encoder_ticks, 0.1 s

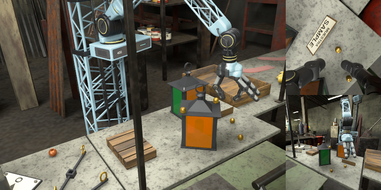R joints 4 49 9 88 -9 41 -8, 828 36 921, 5 3 -100, 96 28 6, 32, tips 0 -29 176, 30 125 157, 0 26 178, -30 123 158. Torso joints 568. Base. Camera 1318 -1059 1486, -63 65 -42, 74 67 -6
2095,2610,2156,3044,1949,2511,1958,32,0,-29,176,30,125,157,0,26,178,-30,123,158,568,0,0,2048

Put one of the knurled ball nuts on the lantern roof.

2104,2649,2177,3002,1918,2534,1874,32,0,-29,176,30,125,157,0,27,178,-30,125,157,568,0,0,2048
